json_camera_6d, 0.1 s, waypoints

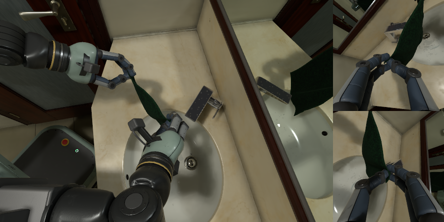R 11 27 435, 18 -43 88, 75 -53 -41, 0, tips 0 -5 146, 12 4 147, -12 4 147. L -105 -99 479, 73 8 68, -31 92 24, 0, tips 0 4 145, 12 -5 147, -12 2 145. Camera 1451, 6 -34 -94
{"right": {"position": [0.011, 0.027, 0.435], "rotation": [-0.641, -0.733, -0.227, 0.746, -0.525, -0.410], "gripper": 0.000, "thumb": [0.000, -0.005, 0.146], "index": [0.012, 0.004, 0.147], "middle": [-0.012, 0.004, 0.147]}, "left": {"position": [-0.105, -0.099, 0.479], "rotation": [0.605, 0.384, -0.698, -0.312, 0.920, 0.236], "gripper": 0.000, "thumb": [0.000, 0.004, 0.145], "index": [0.012, -0.005, 0.147], "middle": [-0.012, 0.002, 0.145]}}

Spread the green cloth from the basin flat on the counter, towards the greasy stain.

{"right": {"position": [0.011, 0.027, 0.435], "rotation": [-0.658, -0.718, -0.226, 0.733, -0.543, -0.411], "gripper": 0.000, "thumb": [0.000, 0.022, 0.128], "index": [0.012, -0.019, 0.135], "middle": [-0.012, -0.019, 0.135]}, "left": {"position": [-0.104, -0.099, 0.479], "rotation": [0.602, 0.376, -0.704, -0.315, 0.922, 0.223], "gripper": 0.000, "thumb": [0.000, -0.023, 0.128], "index": [0.012, 0.019, 0.134], "middle": [-0.012, 0.019, 0.135]}}
